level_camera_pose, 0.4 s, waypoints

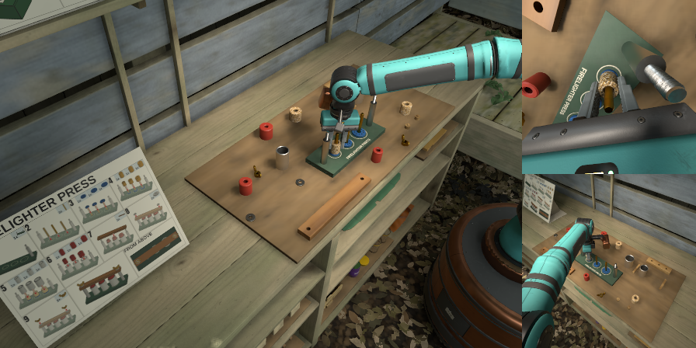R 238 891 1034, 0 100 0, -100 0 -3, 29. Camera 960, 0 70 71, 100 0 0
R559723508500600500400500497029

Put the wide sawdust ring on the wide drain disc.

R559722509500600500400500497043
